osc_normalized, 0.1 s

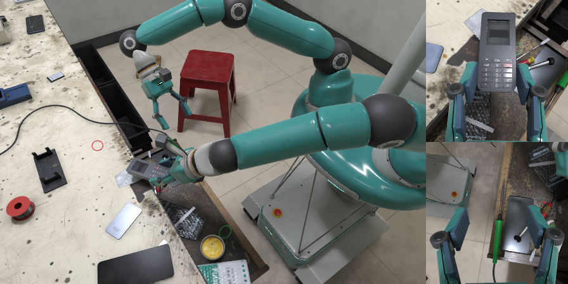R 551 -296 856, -12 69 -71, 98 18 1, 70. L 665 -178 824, 45 -59 -67, -79 -61 0, 46. Camera 770 229 1451, -34 -52 -78, -84 54 1

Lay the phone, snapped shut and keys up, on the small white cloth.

[0.000, 0.000, 0.000, 0.000, 0.000, 0.000, -0.45, 0.079, -0.072, -0.021, 0.010, 0.000, 0.048, 0.23]
